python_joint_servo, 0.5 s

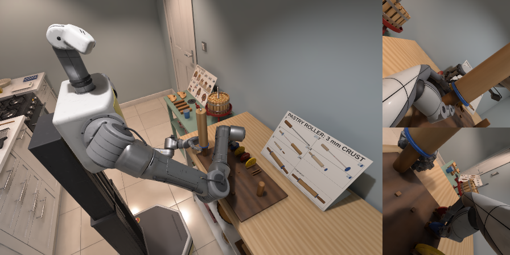R joints 40 23 -51 85 53 -50 -47, 677 -9 919, 39 0 -92, 0 100 0, 1, tips 17 41 135, 26 57 136, 6 59 135, -11 44 64. L joints -11 6 -23 82 -35 26 124, 501 50 926, 31 -95 1, -95 -31 -2, 24, tips 15 -28 134, 26 -68 135, 6 -69 135, -11 -68 131. Torso joints 907. Base. Camera 165 -694 1752, 27 73 -63, 90 -42 -10
right.servo_j([0.693, 0.397, -0.886, 1.477, 0.920, -0.873, -0.814])
right.gripper.move(0.001)
right.move_thumb(0.017, 0.041, 0.135)
right.move_index(0.026, 0.057, 0.136)
right.move_middle(0.006, 0.059, 0.135)
right.move_ring(-0.011, 0.044, 0.064)
left.servo_j([-0.196, 0.103, -0.397, 1.429, -0.619, 0.461, 2.156])
left.gripper.move(0.024)
left.move_thumb(0.015, -0.028, 0.134)
left.move_index(0.026, -0.068, 0.135)
left.move_middle(0.006, -0.069, 0.135)
left.move_ring(-0.011, -0.068, 0.131)
torso.move(0.907)
base.move(0.000, 0.000, 0.000)

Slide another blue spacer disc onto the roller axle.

right.servo_j([0.710, 0.430, -0.863, 1.563, 0.926, -0.930, -0.762])
right.move_thumb(0.019, 0.061, 0.127)
right.move_index(0.023, 0.046, 0.132)
right.move_middle(0.006, 0.051, 0.132)
right.move_ring(-0.011, 0.046, 0.060)
left.servo_j([-0.196, 0.102, -0.395, 1.424, -0.619, 0.463, 2.152])
left.gripper.move(0.010)
left.move_thumb(0.011, -0.061, 0.122)
left.move_index(0.022, -0.050, 0.128)
left.move_middle(0.006, -0.058, 0.130)
left.move_ring(-0.011, -0.063, 0.130)
